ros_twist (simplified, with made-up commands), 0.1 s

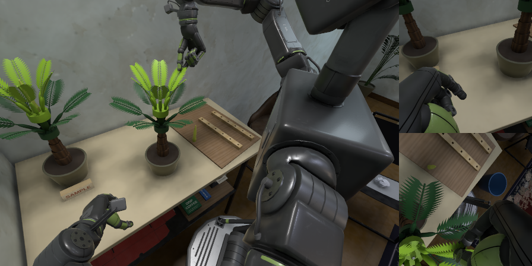R 429 -165 465, 8 65 -76, -50 -63 -59, 0, tips 16 39 124, 18 51 125, 7 45 63, -10 43 56, -22 42 51. L 396 252 208, -23 -44 -87, -88 47 -1, 40, tips 15 -9 124, 15 -85 125, 7 -43 74, -10 -40 66, -21 -39 59. Base. Camera 143 423 745, 24 -71 -66, -92 -39 9

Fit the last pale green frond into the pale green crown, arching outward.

right_twist: {linear: {x: 0.004, y: 0.009, z: -0.010}, angular: {x: 0.00, y: 0.00, z: 0.00}}
right_gripper: {position: 0.000}
right_thumb: {thumb_x: 0.000, thumb_y: -0.023, thumb_z: 0.001}
right_index: {index_x: -0.002, index_y: 0.021, index_z: 0.000}
right_middle: {middle_x: 0.000, middle_y: 0.000, middle_z: 0.000}
right_ring: {ring_x: 0.000, ring_y: 0.000, ring_z: 0.000}
right_little: {little_x: 0.000, little_y: 0.000, little_z: 0.000}
left_twist: {linear: {x: 0.000, y: 0.000, z: 0.000}, angular: {x: 0.00, y: 0.00, z: 0.00}}
left_gripper: {position: 0.040}
left_thumb: {thumb_x: 0.000, thumb_y: 0.000, thumb_z: 0.000}
left_index: {index_x: 0.000, index_y: 0.000, index_z: 0.000}
left_middle: {middle_x: 0.000, middle_y: 0.000, middle_z: 0.000}
left_ring: {ring_x: 0.000, ring_y: 0.000, ring_z: 0.000}
left_little: {little_x: 0.000, little_y: 0.000, little_z: 0.000}
cmd_vel: {linear: {x: 0.000, y: 0.000}, angular: {z: 0.00}}
